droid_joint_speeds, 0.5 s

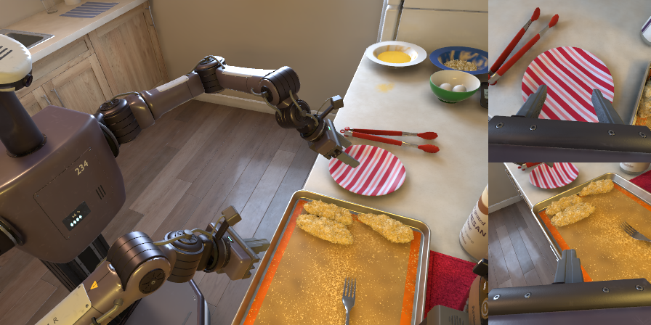R joints 90 34 -75 102 -52 -3 -85, 558 70 91, 37 69 -62, 88 -47 0, 0. L joints 100 62 -86 88 -72 -33 -45, 660 425 79, 65 33 -68, 45 -89 0, 70. Torso joints 608. Camera 745 -281 691, -37 64 -67, 90 43 -10

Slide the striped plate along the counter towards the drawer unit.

[0.00, 0.00, 0.00, 0.00, 0.00, 0.00, 0.00, 1.00, -0.17, 0.06, -0.06, 0.06, 0.23, -0.05, -0.05, 0.37, 0.000]
